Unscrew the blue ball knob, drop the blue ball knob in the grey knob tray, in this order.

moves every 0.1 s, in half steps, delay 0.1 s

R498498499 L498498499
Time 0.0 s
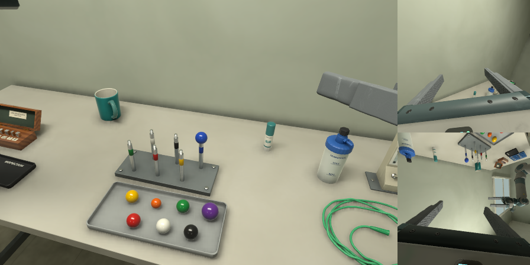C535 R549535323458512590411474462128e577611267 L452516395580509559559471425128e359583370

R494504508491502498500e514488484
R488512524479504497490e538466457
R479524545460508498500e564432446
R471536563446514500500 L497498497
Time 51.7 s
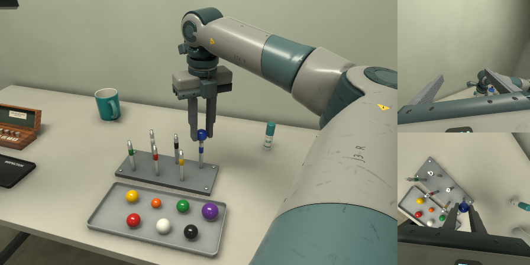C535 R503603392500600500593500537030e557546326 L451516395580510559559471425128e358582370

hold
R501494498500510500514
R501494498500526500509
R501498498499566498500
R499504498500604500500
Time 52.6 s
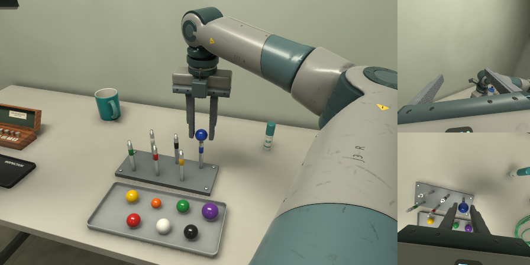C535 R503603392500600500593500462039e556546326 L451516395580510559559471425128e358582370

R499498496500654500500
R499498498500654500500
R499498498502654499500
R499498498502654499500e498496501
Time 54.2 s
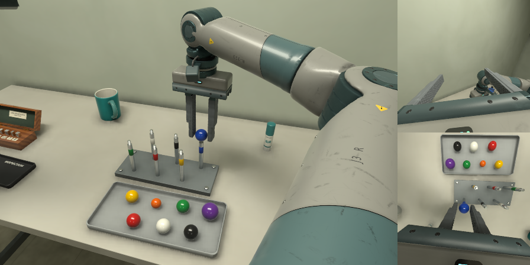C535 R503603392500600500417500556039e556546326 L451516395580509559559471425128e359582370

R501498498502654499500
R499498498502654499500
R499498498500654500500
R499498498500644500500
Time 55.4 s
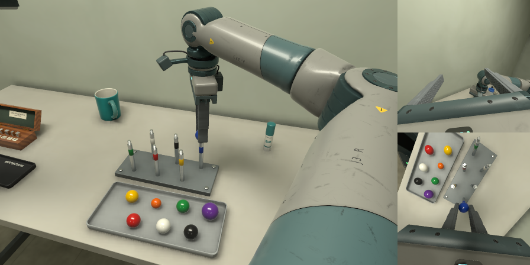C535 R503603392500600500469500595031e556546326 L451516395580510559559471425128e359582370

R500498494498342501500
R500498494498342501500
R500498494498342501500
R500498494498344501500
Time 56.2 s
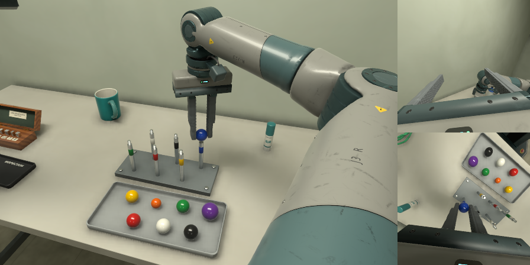C535 R502603392500600500405500469030e556546326 L451516395580509559559471425128e359582370

R502498493499344498500
R502498493499342498500
R504498493499342498500
R505498495499344498500
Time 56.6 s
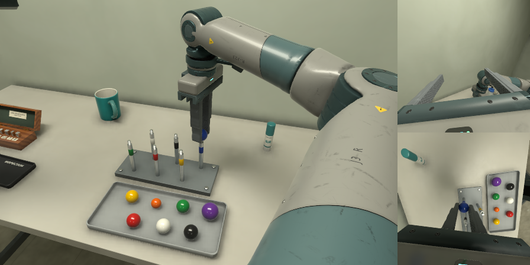C535 R502603392500600500469500405030e556546326 L451516395580509559559471425128e359582370

R505498495499344498500
R505498495499344498500
R505496495499344498500
R503496495499344498500
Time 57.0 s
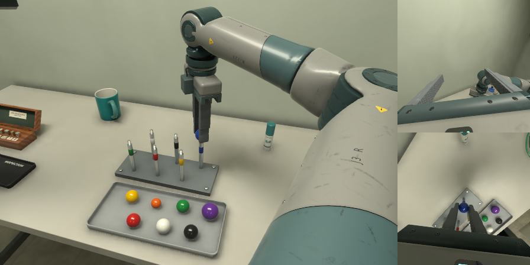C535 R502603392500600501550501413030e556546326 L451516395580509559559471425128e359582370

R503494497499344498500
R503494497499344498500
R503492497499344498500
R503492497499352498500
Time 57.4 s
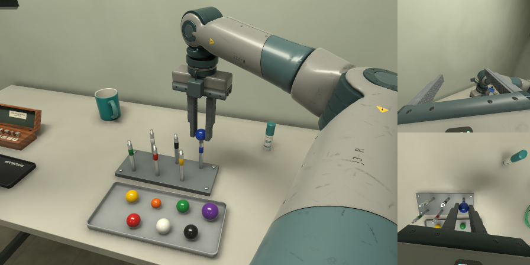C535 R503603392500600500598500479030e557546326 L451516395580510559559471425128e359582370

R503492497499390498500
hold
hold
hold
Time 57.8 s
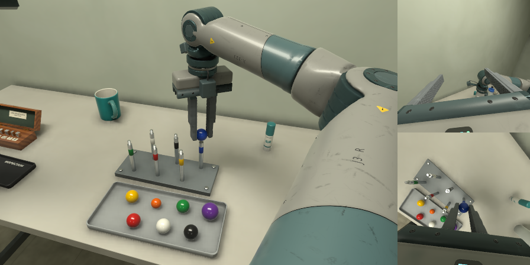C535 R503603392500600500593500535030e557546326 L451516395580510559559471425128e359582370

hold
hold
R501494498500510500514
R501496498500528500509
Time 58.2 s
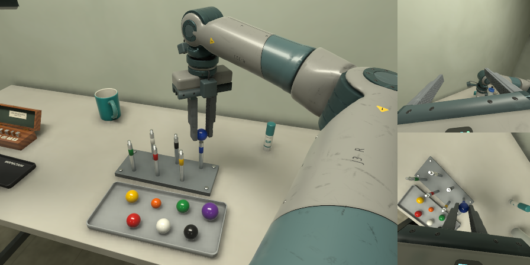C535 R503603392500600500593500537032e557546326 L451516395580509559559471425128e359582370

R501498496500566500500
R499502498499604498500e496496501
R499502498499634498500
R499500498500648500500
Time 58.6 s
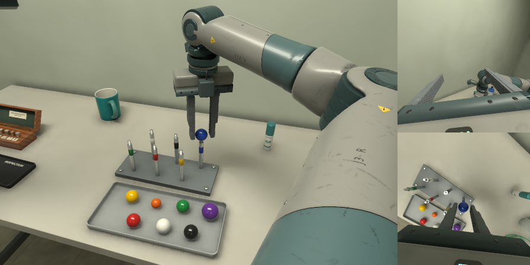C535 R503603392500600500600500502039e556545326 L451516395580510559559471425128e359582370

R499500496500652500500
R501498496502654499500
R501498498502654499500
R499498498502654499500
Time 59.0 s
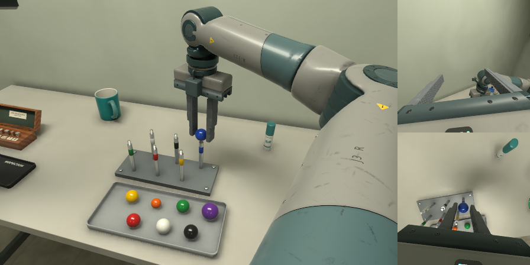C535 R503603392500600500569500428039e556545326 L451516395580509559559471425128e359582371

R499498498500654500500
R499498498501654502500
R499498498500654500500
R501498498502654499500
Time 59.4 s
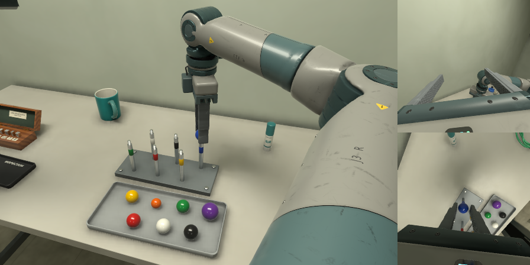C535 R503603392500600500493500400039e556545326 L451516395580509559559471425128e359582371

R499498498502654499500
R499498498502654499500
R499498498502654499500
R501498496500654500500
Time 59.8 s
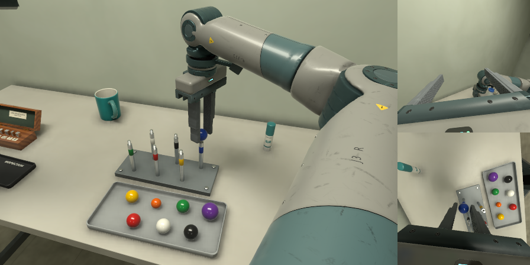C535 R503603392500600500421500439039e556546326 L451516395580509559559471425128e359582371

R501498496500654500500
R501498498500654500500
R499498498502654499500
R499498498502654499500
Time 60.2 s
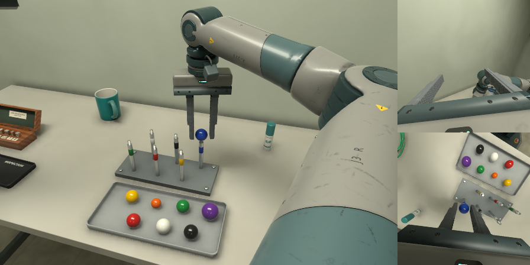C535 R503603392500600500402500517039e556546326 L451516395580510559559471425128e359582371

R499498498502654499500
R499498498502654499500
R499498498500654500500
R499498498500654500500
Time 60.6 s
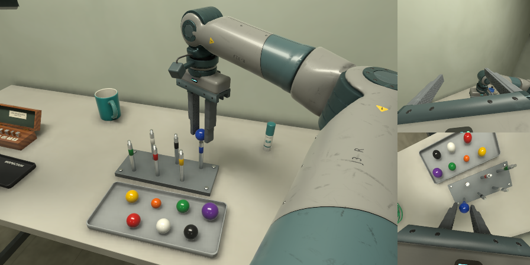C535 R503603392500600500447500585039e556546326 L451516395580509559559471425128e359582371

R499498498500654500500
R501498496500644500500
hold
R501498496500536500485
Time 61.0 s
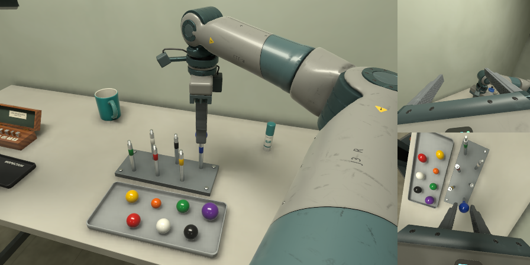C535 R503603392500600500525500597039e556546326 L451516395580509559559471425128e359582371

R499498498500460500500
R499498496500404500500
R499498496500368500500
R499498496500352500500
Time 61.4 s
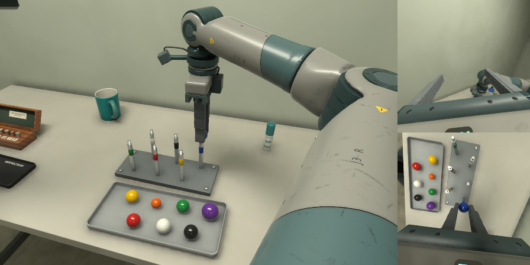C535 R503603392500600500508500600031e556546326 L451516395580510559559471425128e359582371

R498498494500346500490
R498498494500344500500
R498498494498344501500
R500498494498344501500
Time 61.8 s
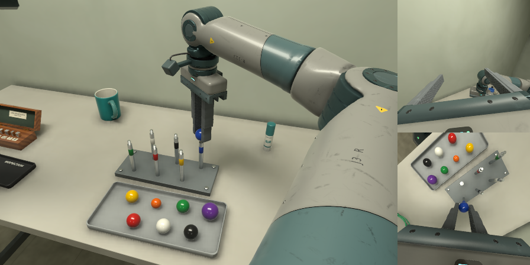C535 R503603392500600501433500574031e556546326 L451516395580510559559471425128e359582371

R500498494498344501500
R500498492498344501500
R500498492498344499500e495494503
R502498491498344499500
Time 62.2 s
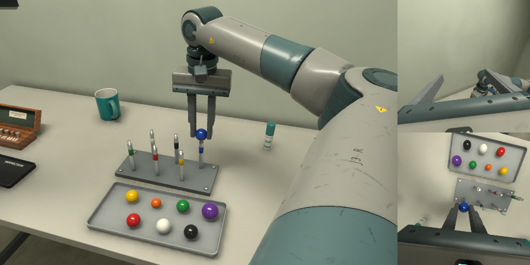C535 R503603392500600501400500500031e556546326 L451516395580509559559471425128e359582371

R502498491498344499500
R502498493498344499500
R504498493499344498500
R504498493499344498500
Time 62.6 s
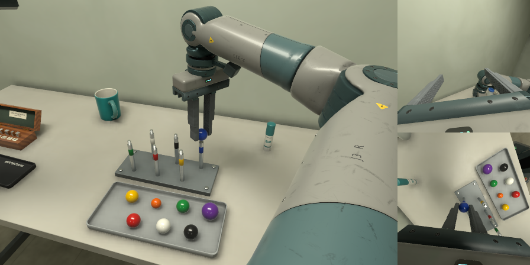C535 R502603392500600500433500425031e556545326 L451516395580509559559471425128e359582370

R504498493499344498500
R505498495499344498500
R505498495499344498500
R505498495499344498500
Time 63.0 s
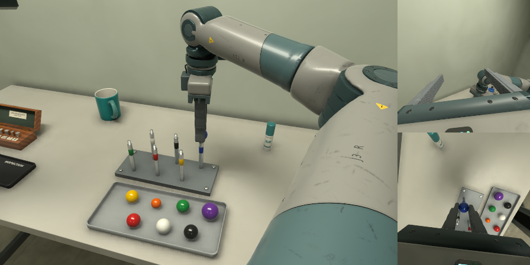C535 R502603392500600500511500401031e556546326 L451516395580509559559471425128e359582370

R505498497499344498500
R505496497499344498500
R505496497499344498500
R503494497499344498500
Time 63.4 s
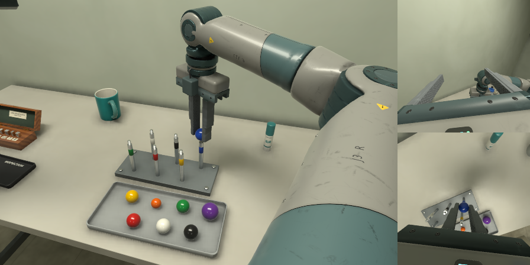C535 R502602392500600500581500442031e556546326 L451516395580509559559471425128e359582370

R503494497500344500500
R501494498500354500500
R501494498500392500500
R501496498
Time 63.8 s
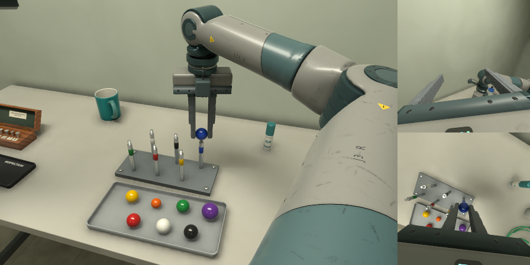C535 R503602392500600500598500520031e557545326 L451516395580509559559471425128e359582370

hold
hold
hold
hold
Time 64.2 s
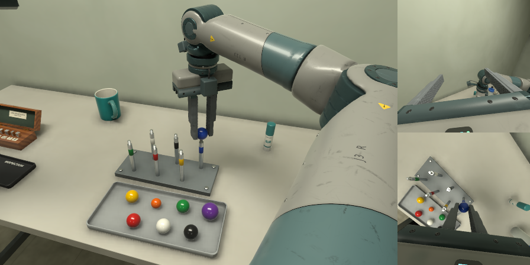C535 R503602392500600500593500537031e556545326 L451516395580510559559471425128e359582370

R497480497509500504500
R490460494521500509500
R472440480538498517500
R449430462550498524500
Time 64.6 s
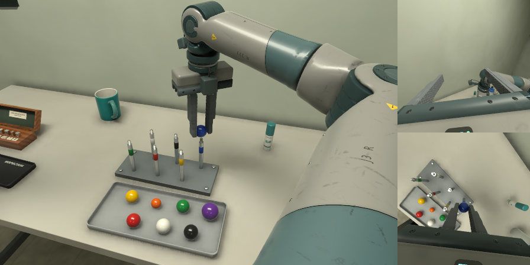C535 R501597391497600509593500537031e561544323 L451516395580509559559471425128e358582370

R420438440554498525500
R400452425550498524500
R385474414542498520500
R380490412534496518500
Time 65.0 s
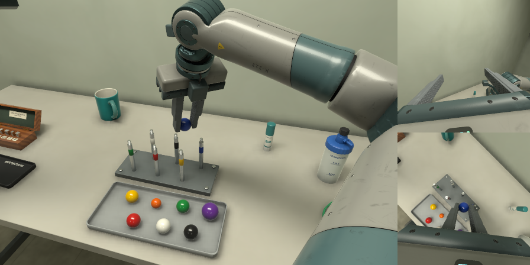C535 R488589382485592536593500538031e569545316 L452515395580509559559471424128e358582370

R379506410526496514500
R379516410521496511500
R382530411517496508500
R386544414514496507500
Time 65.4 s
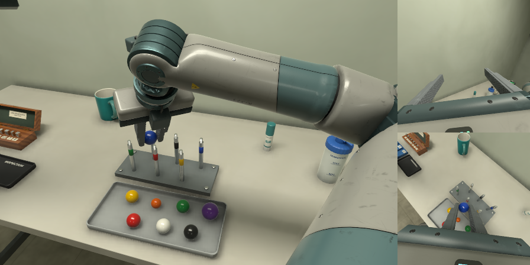C535 R469591368479585549592500539031e565549320 L452516395580510559559471425128e359582370

R394564420507498504500
R407582427502498499500
R427600443493498498500
R450606459488498495500
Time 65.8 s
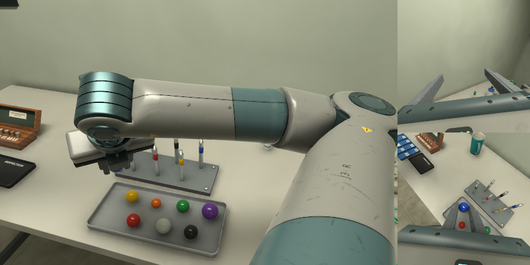C535 R453603357478583550591500540031e552558329 L451516395580510559559471425128e359582370

R473598474488498495500
R488580485488500495500
R496552491
R500530494
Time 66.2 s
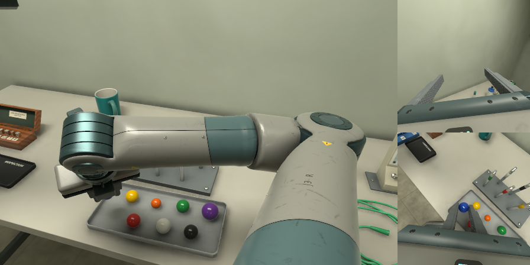C535 R450616354480587545591500541031e547565330 L451516395580510559559471425128e359582370

hold
R501504498
hold
hold
R503510497
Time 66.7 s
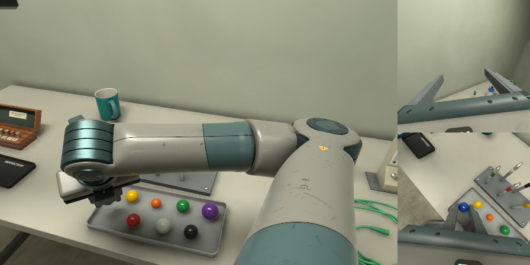C535 R450619354480588544591500541031e547568330 L451516395580509559559471425128e358582370

R505522495
R504538493
R504544493
R503544495
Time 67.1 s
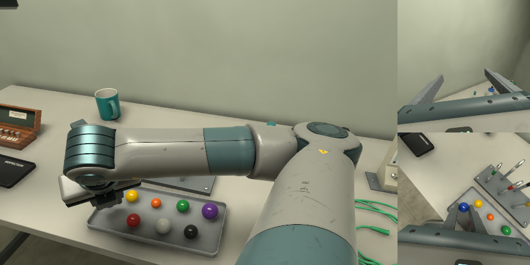C535 R450623353480588544591500541031e547571329 L451516395580510559559471425128e358582370

R501536496
R501524498
R501514496
R501506498
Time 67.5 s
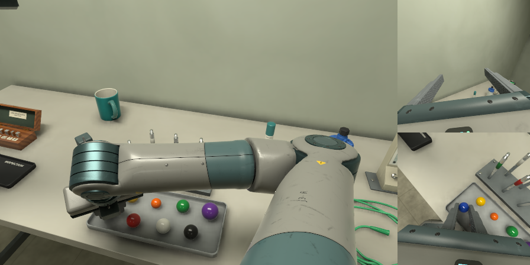C535 R451628353480588544591500541031e548575328 L451516395580510559559471425128e359582370

hold
hold
hold
R499498498500500500515
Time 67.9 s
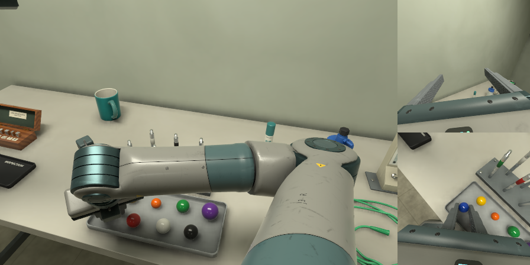C535 R451629353480587544591500541031e548575328 L451516395580509559559471425128e359582370

R499498498500500500509
R501496498
R501492496
R503486495
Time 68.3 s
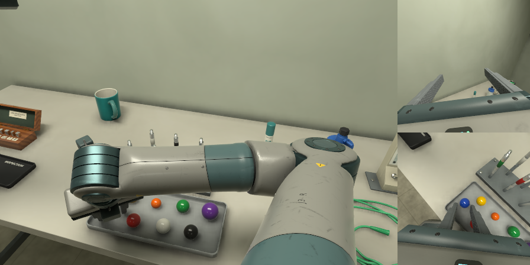C535 R451629353480588544591500541040e548575328 L451516395580509559559471425128e359582370

R504470491
R505450488
R508420481
R510400477500500500512
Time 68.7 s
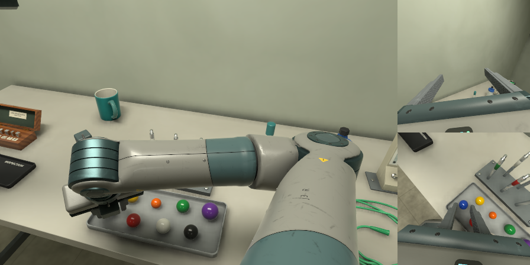C535 R451623352480587544591500541040e548570329 L451516395580509559559471425128e359582370

R511388472
R511390472500500500519
R510408477
R508430481
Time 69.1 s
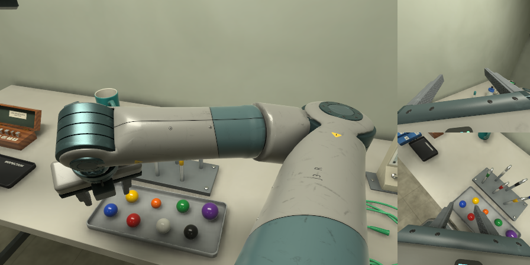C535 R453606348480587545591500541064e549558331 L451516395580509559559471425128e359582370

R505456488
hold
hold
hold
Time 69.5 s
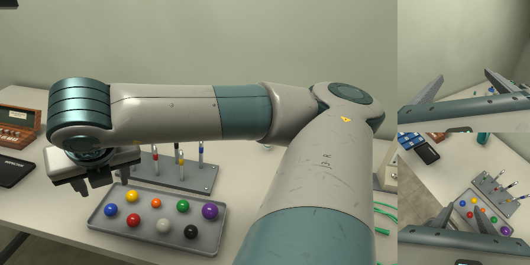C535 R453600347480587544591500541064e549553331 L451516395580509559559471425128e359582370

hold
hold
hold
hold
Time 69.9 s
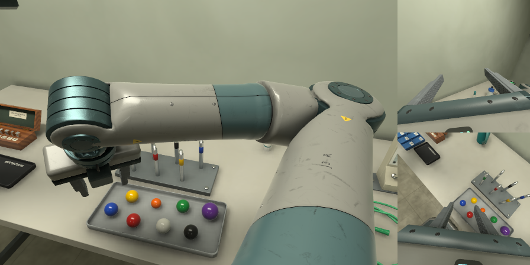C535 R453600347480587544591500541064e549553331 L451516395580509559559471425128e359582370

hold
hold
hold
hold
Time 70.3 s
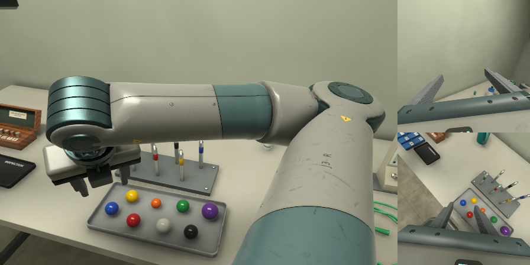C535 R453600347480587544591500541064e549553331 L451516395580509559559471425128e359582370

hold
hold
hold
hold
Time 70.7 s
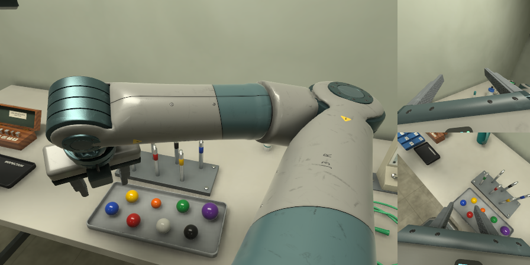C535 R453600347480587544591500541064e549553331 L451516395580509559559471425128e359582370

hold
hold
hold
hold
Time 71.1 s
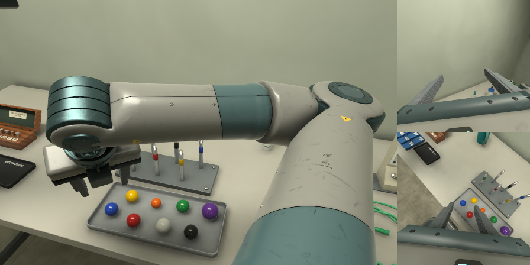C535 R453600347480587544591500541064e549553331 L451516395580509559559471425128e359582370

hold
hold
hold
hold
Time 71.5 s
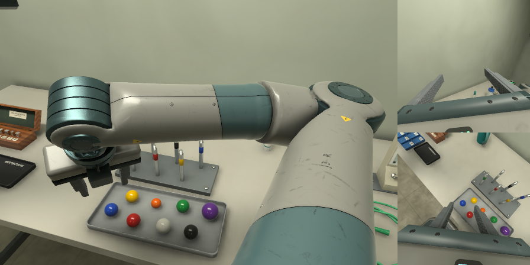C535 R453600347480587544591500541064e549553331 L451516395580509559559471425128e359582370

hold
hold
hold
hold
